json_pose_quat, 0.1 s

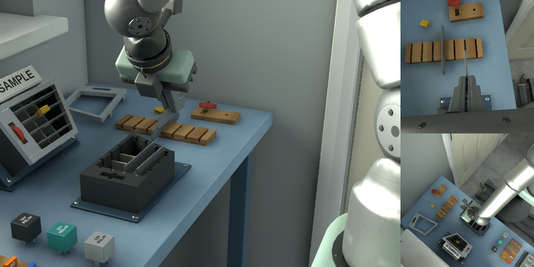R 451 -289 101, 0 -57 -82, -100 -1 0, 2. Base. Camera 40 609 487, 34 -85 -41, -93 -38 2
{"arm": {"position": [0.451, -0.289, 0.101], "rotation": [0.211, 0.679, -0.671, 0.212], "gripper": 0.002}, "base": [0.000, 0.000, 0.000]}

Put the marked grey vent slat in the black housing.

{"arm": {"position": [0.462, -0.238, 0.101], "rotation": [0.212, 0.676, -0.674, 0.211], "gripper": 0.000}}
